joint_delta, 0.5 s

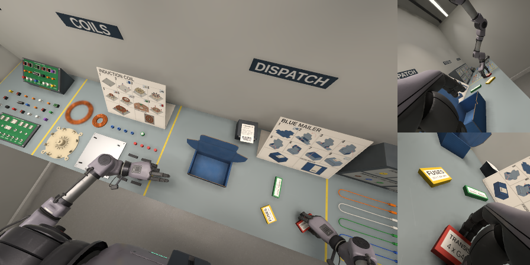R joints -21 50 64 110 -47 -104, 225 -562 876, 5 -5 -100, 70 72 0, 48, tips 15 12 125, 23 76 126, 5 75 126, -11 40 66, -27 38 60. L joints -33 43 111 113 -62 -98, 219 221 1023, 9 -55 -83, -15 82 -56, 96, tips 15 12 123, 26 -105 124, 5 -106 125, -11 -40 66, -27 -37 60. Torso joints 700. Base. Camera 214 16 1788, 35 10 -93, 28 -96 0

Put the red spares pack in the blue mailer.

R500499499496501501481t500511499i500490499m500495499r500500497l500500498 L499500501500500500500t500500500i500500500m500501500r500500500l500500500
